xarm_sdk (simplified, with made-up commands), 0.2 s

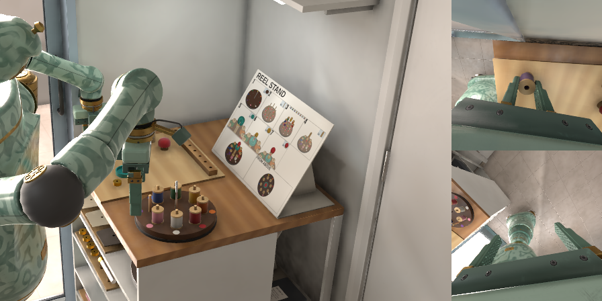R 375 -168 366, 0 0 -100, 0 -100 0, 110. L 184 648 42, 1 0 -100, 97 26 1, 30. Base. Camera 454 -1327 1086, 6 88 -47, 100 -5 5
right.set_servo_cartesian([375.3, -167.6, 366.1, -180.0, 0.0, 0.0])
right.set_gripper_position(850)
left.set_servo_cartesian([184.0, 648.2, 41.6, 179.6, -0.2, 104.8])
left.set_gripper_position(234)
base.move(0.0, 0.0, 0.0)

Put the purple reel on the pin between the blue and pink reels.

right.set_servo_cartesian([375.4, -167.7, 366.0, -180.0, 0.0, 0.0])
left.set_servo_cartesian([184.0, 647.8, 41.5, 179.5, -0.2, 104.8])
left.set_gripper_position(0)
